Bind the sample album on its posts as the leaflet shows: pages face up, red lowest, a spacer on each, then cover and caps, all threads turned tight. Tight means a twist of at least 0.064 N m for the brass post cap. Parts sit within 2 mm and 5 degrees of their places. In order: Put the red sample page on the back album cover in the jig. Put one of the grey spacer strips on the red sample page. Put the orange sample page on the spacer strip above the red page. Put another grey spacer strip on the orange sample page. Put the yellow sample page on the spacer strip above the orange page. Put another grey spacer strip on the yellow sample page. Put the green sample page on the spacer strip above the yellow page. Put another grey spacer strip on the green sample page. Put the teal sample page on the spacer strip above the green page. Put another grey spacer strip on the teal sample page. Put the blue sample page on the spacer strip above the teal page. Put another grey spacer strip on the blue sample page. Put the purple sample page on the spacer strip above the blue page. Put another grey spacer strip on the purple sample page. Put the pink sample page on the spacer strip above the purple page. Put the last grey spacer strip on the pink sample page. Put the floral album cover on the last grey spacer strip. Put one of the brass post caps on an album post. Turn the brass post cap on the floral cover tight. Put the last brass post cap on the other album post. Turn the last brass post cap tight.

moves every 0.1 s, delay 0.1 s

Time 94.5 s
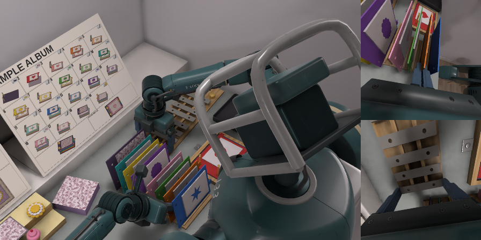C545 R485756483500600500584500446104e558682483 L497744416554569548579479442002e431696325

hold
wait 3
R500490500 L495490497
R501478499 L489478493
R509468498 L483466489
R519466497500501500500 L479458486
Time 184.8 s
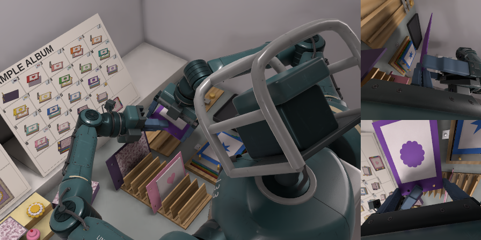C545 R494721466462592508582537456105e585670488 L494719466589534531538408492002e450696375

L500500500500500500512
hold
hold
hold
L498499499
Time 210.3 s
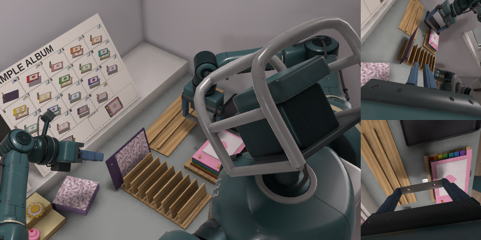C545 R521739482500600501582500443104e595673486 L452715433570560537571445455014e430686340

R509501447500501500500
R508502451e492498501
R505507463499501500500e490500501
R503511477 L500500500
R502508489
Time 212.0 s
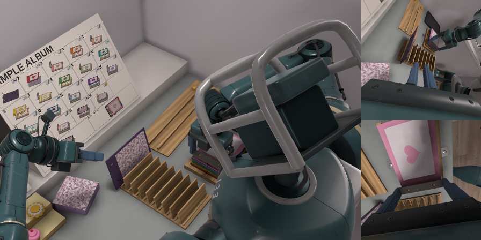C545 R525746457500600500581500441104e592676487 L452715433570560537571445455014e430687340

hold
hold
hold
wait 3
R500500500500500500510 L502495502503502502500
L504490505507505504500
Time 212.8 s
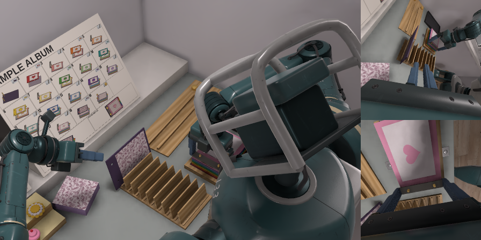C545 R525747457500600500581500441104e592677487 L452715433570560537571445455014e430687340

L507484508510509506500
L508481509511511506500e501492510
L507483508510509505500e500491508
R500498500 L505489505508506504500e500495505
R500488500 L502494502504503502500
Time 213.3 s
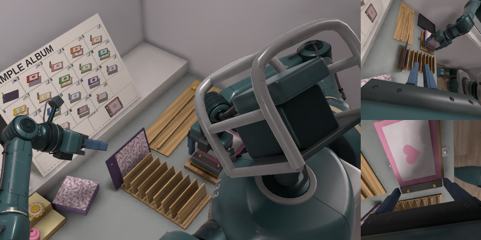C545 R525748457500600500581500441110e592677487 L455707437570561537567461437014e430684344

R500478500
R500475500 L500501500500500500500
R501478499
R500487500
R500496500
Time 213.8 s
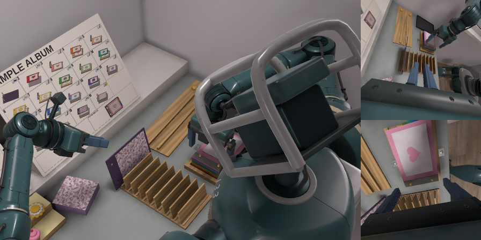C545 R525738457500600500581500441110e593673487 L456706437570561538566464434014e430683344

hold
R500500500
B500500499
B499502492
B497506479
L500499500 B495511464
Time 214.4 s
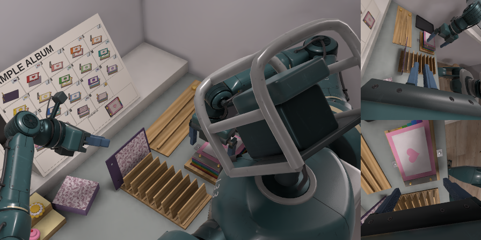C545 R527737456500600500579500439110e596673485 L458706439571561536564464432014e429684346

B493516451
B492519440
B491522433
B491523428
B491523427
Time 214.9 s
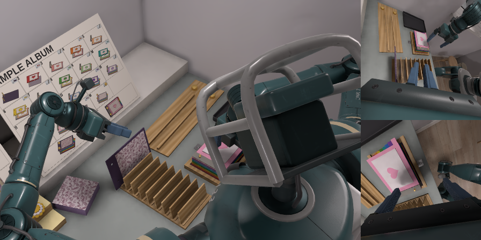C545 R545737449500600500564500423110e619673461 L473705448577561519547464420014e425683364

B492522429
B492520436
B493517445
B494514456
B496509470
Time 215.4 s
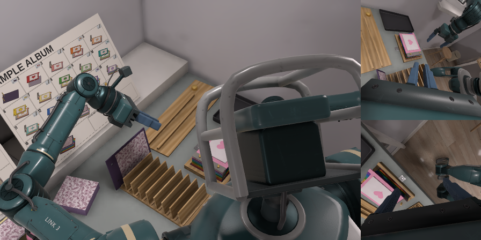C545 R560737439500600500546500411110e634673438 L490705453580561502530464411014e425683380

B498504486
hold
hold
hold
hold
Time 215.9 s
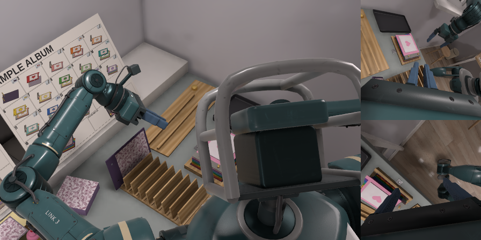C545 R562737438500600500543500410110e637673431 L493705454580561499526464410014e425683384

R499495502497502503460 L500495504499498503500
R497490505494504505460 L500490509497496507500
R496485507492507508460 L498486513495494510500
R494482509490508510460 L493486514494492513500
R494480510488509511460 L488489512494491514500
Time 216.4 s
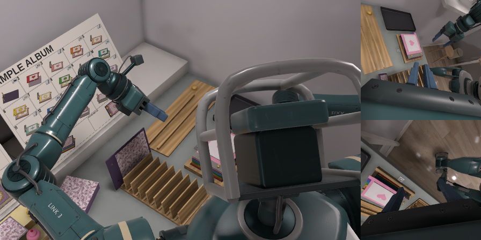C545 R561731440489599489535494406077e640672429 L491701458570571501539463415014e429676389

R493479510488509512460 L483494509494491514500
R493479510488509512462 L477501506494492514500
R494478510488509512500 L472504503494492515500
R494478510488509511500 L468509499494491515500
R493478511488509511500 L464514496493491515500e496489496
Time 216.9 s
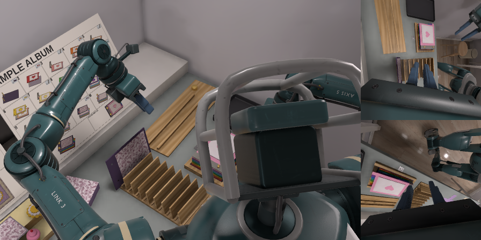C545 R557720445467591473522480405037e643672426 L480700461551586502558467426014e430668390

R493478511488509511500 L462517495493492514500e496491496
R494478512488510512500 L464520496494492514500e496494495
R494478511488509512500 L473528496495493512500
R494477511488509511500 L484534496496495509500
R493477512488509511500 L494532497498497505500
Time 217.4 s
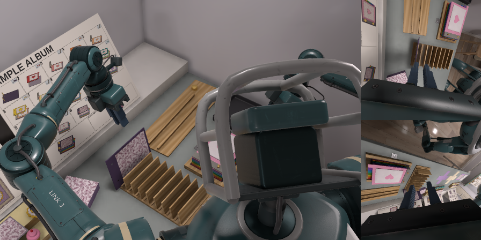C545 R554707452442572462511461409030e644673425 L463714458528596497576476440014e428667388

R494477513488509512500 L500523499
R494477512488509512500 L502513499
R495478512489509511500
R496482509491507508500
R497487506493505506500
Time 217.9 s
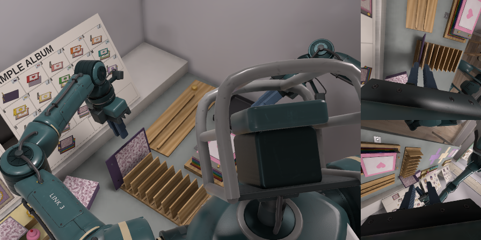C545 R551696458424552460506446416030e644674425 L463721458526596497577477440014e428669388

R498494503
hold
R500500500
hold
L500502500
L502511500
L504521500500499500500
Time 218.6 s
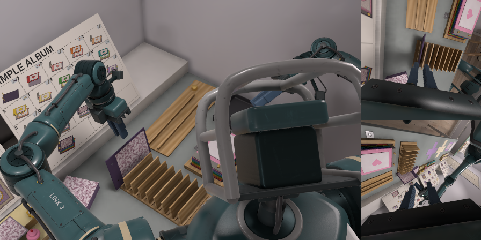C545 R550694459421547461506442419030e644674425 L463721458526596497577477440014e428670388

L506527500
L506527500
L506525499
L505520500e502506501
L503512500
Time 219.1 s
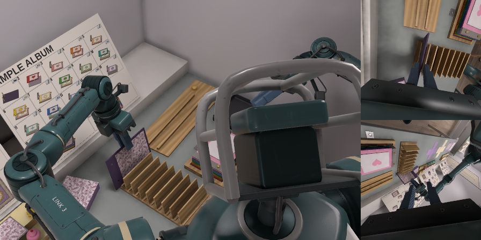C545 R550694459421548461506442419030e644674425 L466734458526596497578477441014e428676388

hold
hold
hold
L500499500500500500486
hold
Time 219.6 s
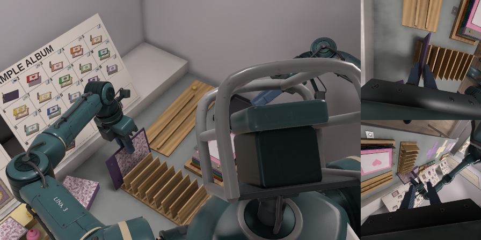C545 R550694459421548461506442419030e644674425 L467737458526596497578477441014e429677389

L500500500
hold
hold
hold
R502498499497502503500 L498489501
R504496498495504505500 L496476503
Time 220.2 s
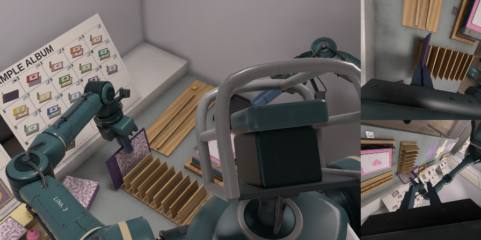C545 R550694459421547461506442419030e644674425 L466736458526596497578477441002e429676389

R508494496492506508500 L493461505
R510492496490508510500 L491452506
R511491496488509511500 L490447507
R510490496488509511500 L492448504499500499500e506474504
R510491496488509511500 L501453491498500495500e498479497
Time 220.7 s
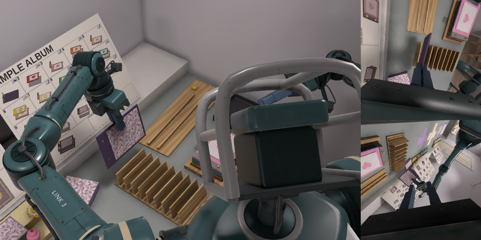C545 R555690457410527466506430429030e650675418 L462713461527596498577477441002e430668390

R511491496488509511500 L511460476496499490500e488487487
R511491496488509511500 L521469464495499486500
R511491497488509511500 L527475459495499483500
R512491497489509511500 L531478460494499481500
R512491497489509511500 L533478465493499481500
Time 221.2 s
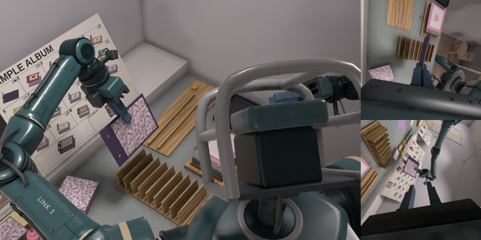C545 R561685455402501480511417445030e657675407 L471695445547588492571457444002e423663382

R512491497488509512500 L538478474493499481500e493507492
R510491497488508512500 L541479483494499481500e498506498
R498489498489508511500 L544480494494499481500e505508507
R484487498491507509500 L546480502494499481500e511510515
R478489499494505505500 L548481510494499482500e516512520
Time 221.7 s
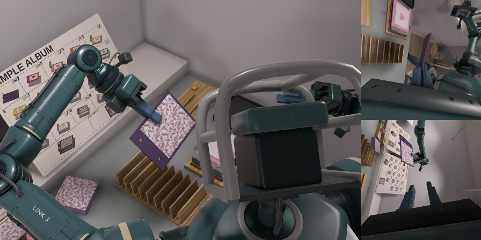C545 R563680454402478498521411460030e662672398 L492683436574566484552429452002e420667379

R479493499497502502500 L550481515494499482500e521511524
R488497499 L550482519495499482500e525512525
R496499500 L547483520495499483500e528515525
L538486516496499486500e526518521
L526490511497498491500e518514513
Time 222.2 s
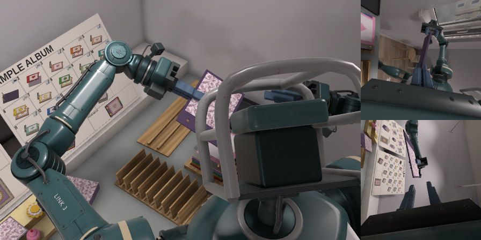C545 R556677454403475502523410463030e661673401 L518673444590538479528412461002e432673392

L512495505499499495500
L503498501
L500500500
hold
R499500500
R492499501
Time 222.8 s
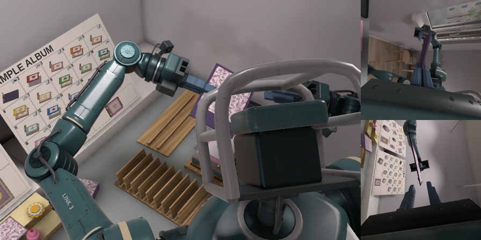C545 R556677454403475501522410463030e661673401 L523672446593531480522410463002e437677395

R484499502
R479497502
R479496501
R481495500
R485496500
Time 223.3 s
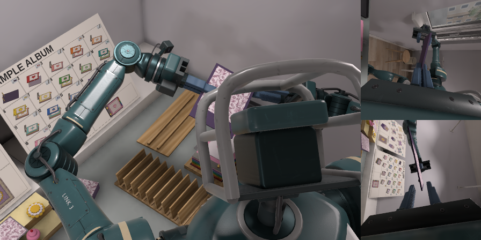C545 R547676454403475501523410463030e658676406 L523672446593532480522410463002e437677395

R491498500
hold
hold
R500500500500500500470
R500500500
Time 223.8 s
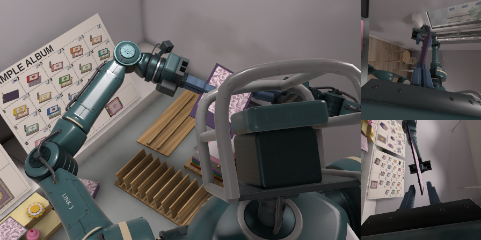C545 R544675454403475501522410463030e656677409 L523672446593532480522410463002e437677395

hold
hold
hold
hold
L500500500500500500512
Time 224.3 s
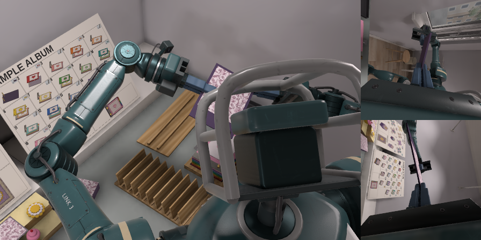C545 R544675454403475501523410463002e656677409 L522672446593532480523410463002e437677395

hold
hold
hold
L499499500
L490496502
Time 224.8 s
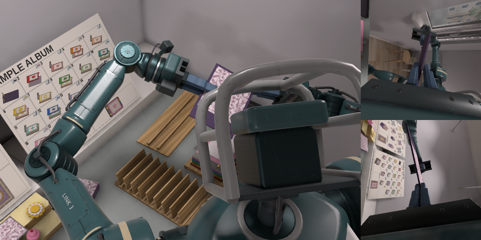C545 R544675454403475501522410463002e656677409 L522672446593532480523410463014e437677395

L478492504500500500540
L465488502500500502540
R500500501500501500500 L458486498500499504540e488493492
R501502507497502498500 L462489486500498510540e482491486
R502505514494504496500 L472497478499498515540e479486482
